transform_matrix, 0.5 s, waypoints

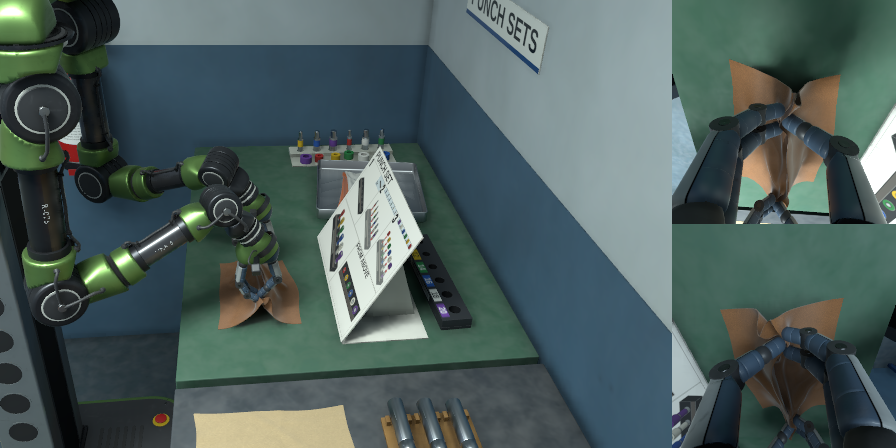R 429 -115 890, 0 0 -100, -100 -1 0, 0, tips 0 -7 143, 12 6 144, -12 6 144. L 426 54 887, -1 0 -100, 100 3 -1, 0, tips 0 7 142, 12 -8 144, -12 -7 144. Base. Camera 380 -1304 1798, 15 84 -52, 99 -15 4
right matrix: 0.007 -1.000 -0.004 0.429 -1.000 -0.007 -0.002 -0.115 0.002 0.004 -1.000 0.890; gripper: 0.000; thumb: 0.000 -0.007 0.143; index: 0.012 0.006 0.144; middle: -0.012 0.006 0.144
left matrix: -0.028 1.000 -0.005 0.426 1.000 0.028 -0.001 0.054 -0.001 -0.005 -1.000 0.887; gripper: 0.000; thumb: 0.000 0.007 0.142; index: 0.012 -0.008 0.144; middle: -0.012 -0.007 0.144
base: 0.000 0.000 0.000

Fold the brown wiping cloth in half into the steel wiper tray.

right matrix: -0.017 -1.000 -0.004 0.432 -1.000 0.017 -0.001 -0.115 0.001 0.004 -1.000 0.925; thumb: 0.000 0.009 0.134; index: 0.012 -0.007 0.138; middle: -0.012 -0.006 0.139
left matrix: -0.014 1.000 -0.006 0.430 1.000 0.014 0.004 0.056 0.004 -0.006 -1.000 0.921; thumb: 0.000 -0.008 0.134; index: 0.012 0.003 0.139; middle: -0.012 0.004 0.139
